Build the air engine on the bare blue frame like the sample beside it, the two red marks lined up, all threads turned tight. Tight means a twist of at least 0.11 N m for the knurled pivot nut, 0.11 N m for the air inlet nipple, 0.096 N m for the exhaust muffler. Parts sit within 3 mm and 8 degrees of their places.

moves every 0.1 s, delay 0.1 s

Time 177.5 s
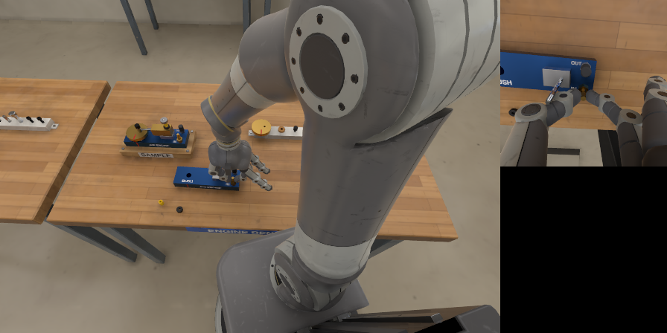C557 R490663346500600500600500497005t500484676i530603673m500513678r470609670e524521288

R500500500500495500500t500499500i500499500m500501500
R500500500500478500500t500498500i500499501m500502500
R500500500500462500500t500497500i500496502m500502500
R500500500500455500500
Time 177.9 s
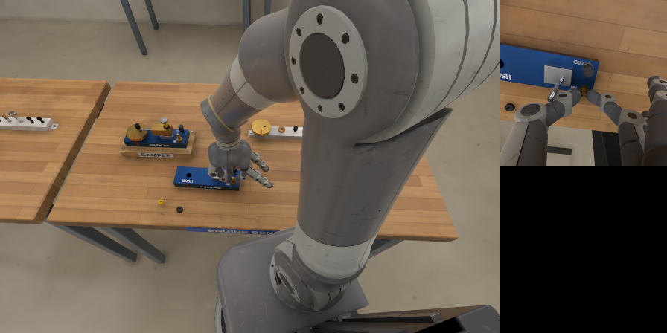C557 R490663346500600500596500529010t500482676i530603673m500516679r470609670e524521288

R500500500500453500500t500498500i500501500m500502500r500502499
R500500500500453500500t500499500i500510494r500507495
R500500500500454500500i500516489
R500500500500454500500i500512492r500512490
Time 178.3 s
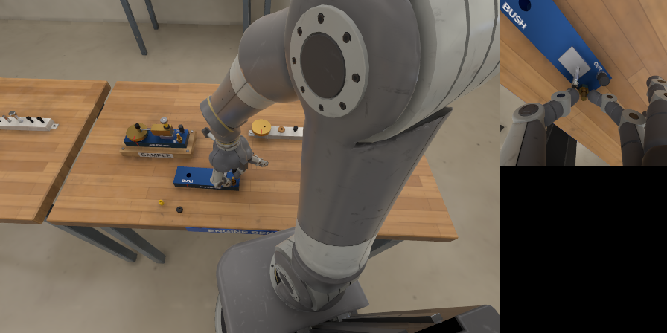C557 R490663346500600500560500580013t500481676i530606671m500517679r470611668e524521289

R500500500500453500500t500501500i500516487m500498499
R501499500500453500500t500505500m500494499r500510492
R500500501500453500500m500495500
R500500500500465500500t500505500
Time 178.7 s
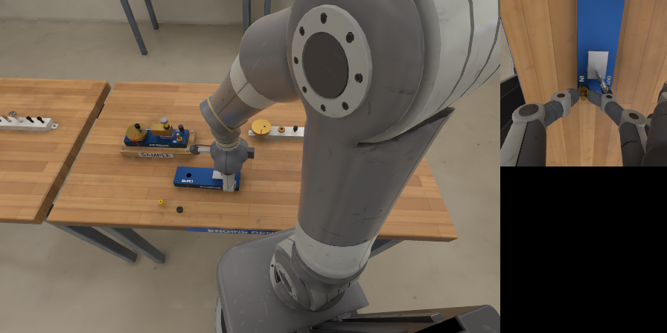C557 R490663346500600500492500600009t500483676i530620661m500515678r470619662e525521289

R500500500500485500500t500502499i500504496m500497498
R500500500500509500500t500505497i500502498m500490495r500499500
R500500500500531500500t500509496i500497502m500484493r500495504
R500500500500543500500t500510496i500494504m500484493r500492507
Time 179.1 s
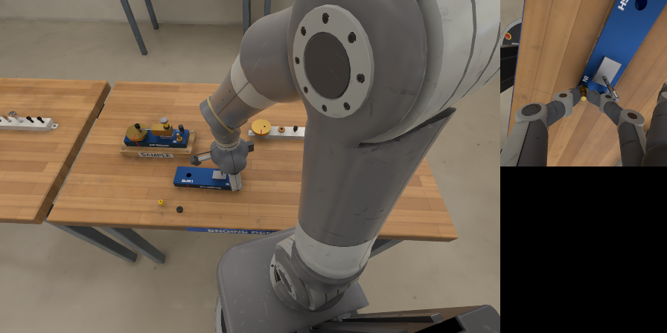C557 R490663346500600500483500599006t500484676i530619662m500514678r470620661e525521288

R500500500500547500500i500494505r500493505
R500500500500547500500i500497502r500495504
R501500500500547500500i500499501r500495503
R501500500500547500500r500494504
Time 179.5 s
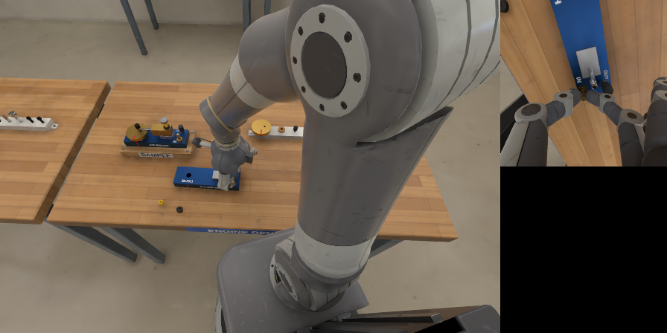C557 R490663346500600500560500580005t500484676i530610669m500513678r470611668e524521289

R500500500500546500500i500497502
R500500500500546500500i500498501r500495503
R500500499500547500500
R500500499501543500500t500507497m500488495r500498501
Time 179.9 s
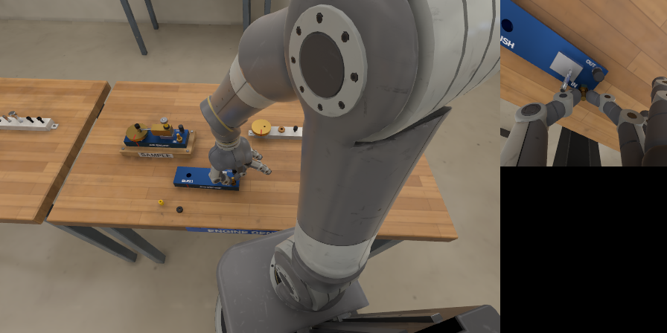C557 R490663346500600500598500520005t500484676i530607671m500513678r470604672e524521289

R500500500501525500500t500502499m500496499r500501499
R500500500500504500500t500499500m500501500r500503499
R500500500500480500500t500498500m500502500
R500500500500461500500t500498500
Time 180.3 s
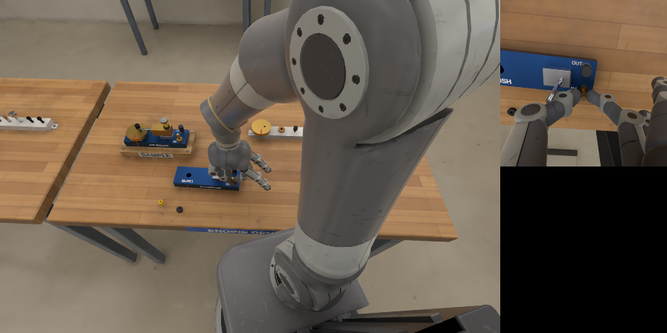C557 R490663346500600500599500512009t500483676i530608670m500515678r470607671e524521288

R500500500500454500500
R500500500500453500500
R500500500500454500500
R500500500500454500500
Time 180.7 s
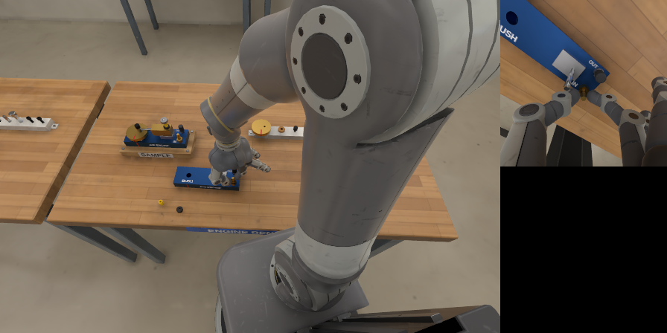C557 R490663346500600500573500568011t500482676i530608670m500515678r470607671e524521288

R500500500500453500500
R500500500500453500500t500501500i500505497r500504497
R500499500500454500500t500505500i500517487m500495500r500518486
R500499500500454500500
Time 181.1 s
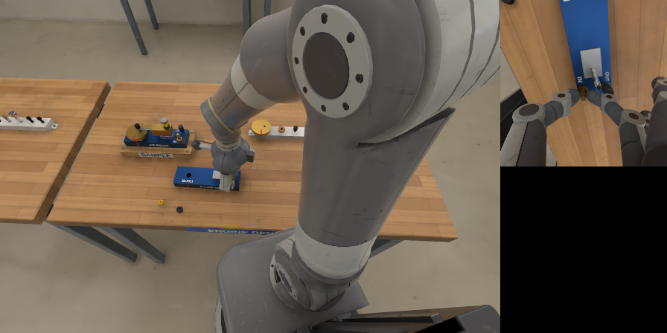C557 R490663346500600500501500600009t500483676i530614666m500515678r470612668e525521288

R500500500500464500500t500505500m500501500
Rt500503498m500495497r500504496
R500500501499509500500t500506497i500497502m500488495r500497502
R500500501500531500500t500509495i500492506m500482492r500492506
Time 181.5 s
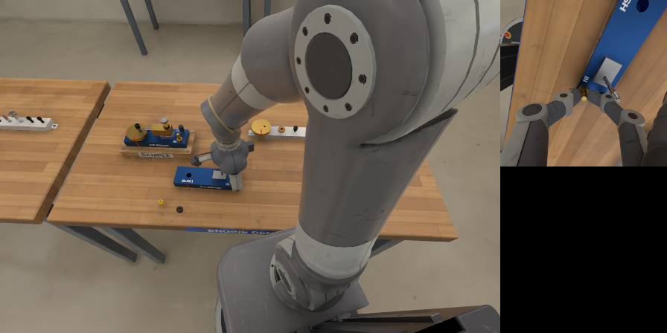C557 R490663346500600500472500596007t500484676i530624658m500515678r470623658e525521289

R500500500500543499500i500492506m500484493r500492506
R500500500500547500500t500510496i500492506r500492506
R500500500500547500500i500492506r500492505
R501500500500547500500i500492505m500485494r500492505
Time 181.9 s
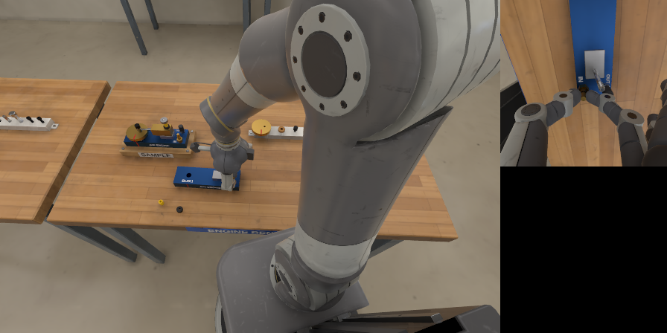C557 R490663346500600500544500590005t500485675i530613666m500513677r470613666e524521289

R501500500500547500500i500492505r500492505
R500500499500546500500i500492505r500492505
R500500499500546500500i500492505r500492504
R500500500500547500500i500492505r500492504
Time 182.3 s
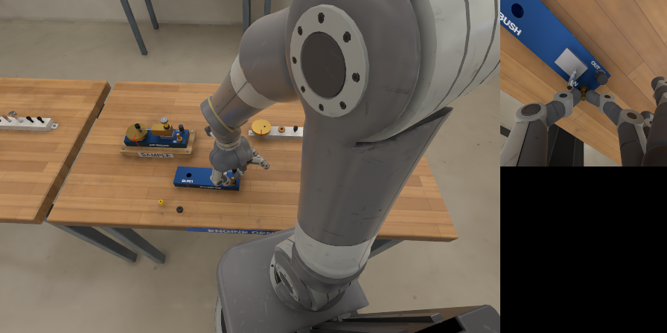C557 R490663346500600500589500546005t500485675i530605671m500513678r470605671e524521288

R500500500500544500500i500494503r500493504
R500500500500526500500
R500500500500508500500r500496503
R500500500500501500500i500498501
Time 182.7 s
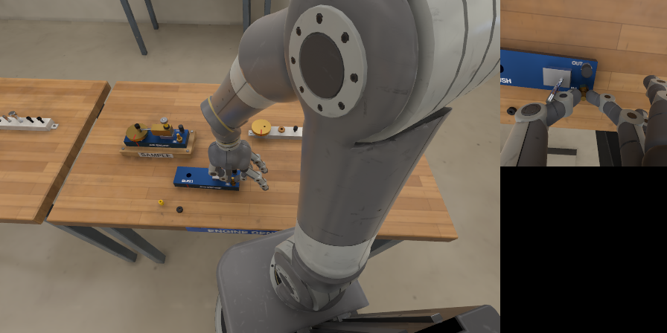C557 R490663346500600500600500497005t500485675i530597675m500513678r470597675e524521289

hold
Rt500507497m500488495r500499500
R500500500500499500500t500503499i500500499m500496499r500500499
R500500500500495500500t500499500i500501499m500501500r500501499
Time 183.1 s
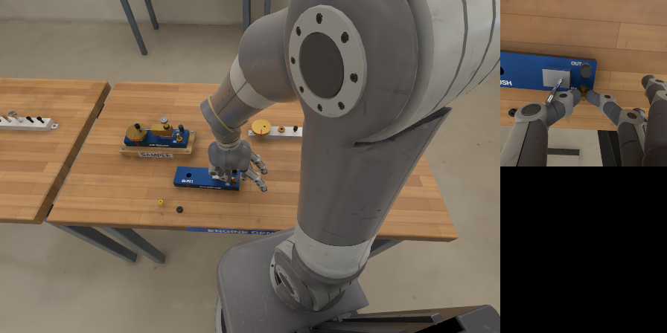C557 R490663346500600500600500497006t500484675i530595676m500513678r470594676e524521289

R500500500500478500500t500498500m500502500
R500500500500461500500t500498500
R500500500500454500500i500501500
R500500500500453500500
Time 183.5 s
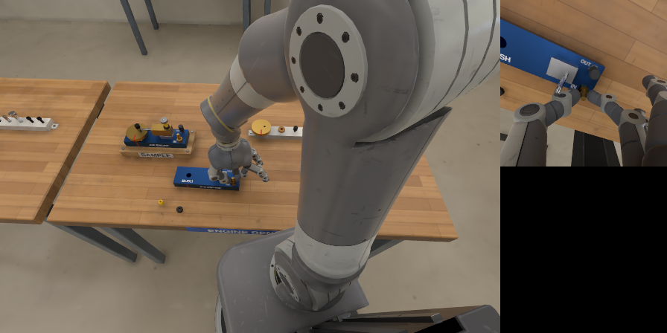C557 R490663346500600500589500546010t500482676i530597675m500515678r470596676e524521289

R500500500500454500500
R500500500500453500500
R500500500500453500500
R501500500500453500500i500507496r500508496
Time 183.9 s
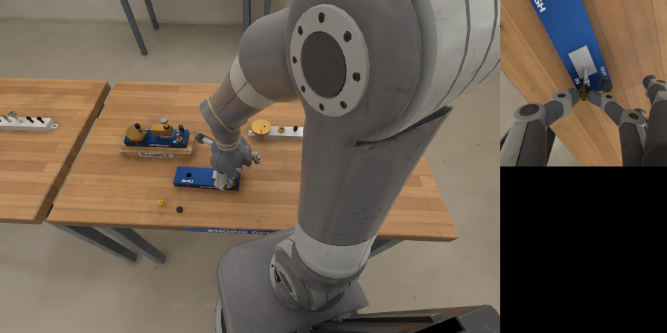C557 R490663346500600500536500593010t500482676i530597675m500515678r470596676e524521289

R500500500500453500500t500505500i500527482m500496500r500529481
R500500500500453500500m500501500
R500500500500465500500m500501500
R500500500500485500500t500502499i500505496m500494498r500505496
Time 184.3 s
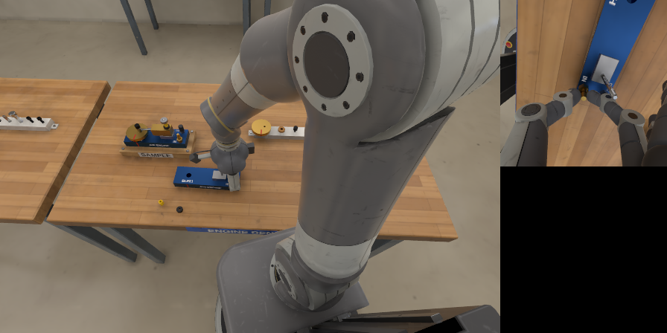C557 R490663346500600500469500595008t500484676i530623658m500516678r470623658e525521289

R500500501500509500500t500506497i500496503m500487495r500495504
R500500501500531500500t500509496i500493506m500482493r500493506
R500500500500543500500t500509495i500492506m500485493r500492506
R500500500500547500500t500510496i500492506m500485494r500492506
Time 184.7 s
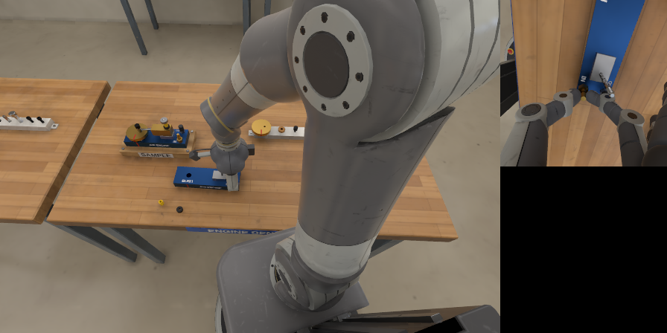C557 R490663346500600500508500600006t500484676i530618663m500513677r470617663e525521289

R500500500500548500500i500492506r500492506
R500500500500547500500t500510496i500492505r500492505
R500500500500547500500i500492505r500492505
R500500500500547500500i500492505r500492505
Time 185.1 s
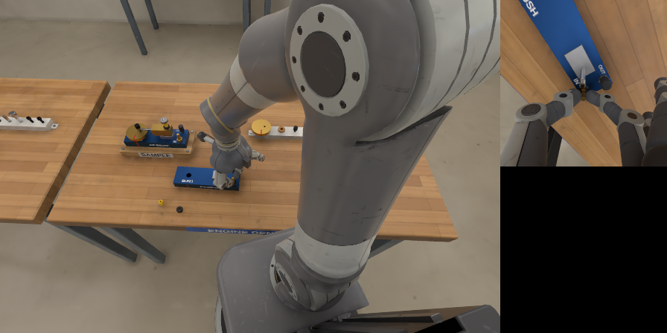C557 R490663346500600500573500568005t500484676i530607670m500513677r470608670e524521289

R500500500500547500500i500492505r500492505
R500500500500547500500i500493504r500492504
R500500500500543500500t500508497i500497501m500488495r500496502
R500499500500525500500t500503499i500502499m500496499r500502499
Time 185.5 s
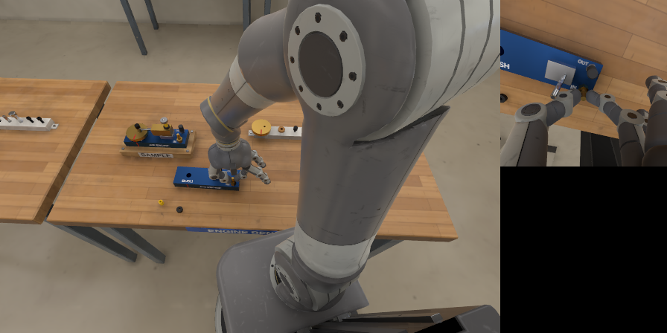C557 R490663346500600500600500500006t500484676i530599674m500513677r470599674e524521289

R500499500500504500500t500499500i500505497m500501500r500506497
R500500500500480500500t500498500i500504498m500502500
R500500500500461500500t500498500
R500500500500454500500
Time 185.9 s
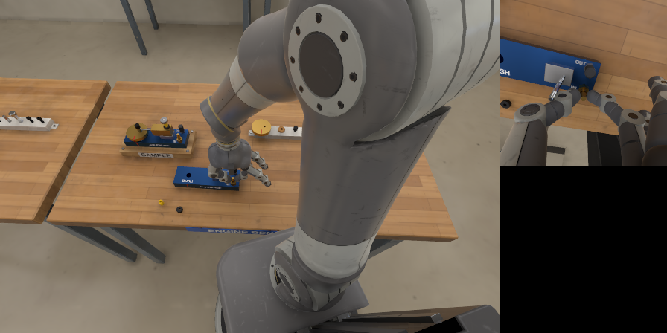C557 R490663346500600500596500529010t500482676i530604672m500515678r470604672e524521289

R500500500500453500500
R500500500500453500500
R500500500500453500500i500504498r500504498
R501500500500453500500
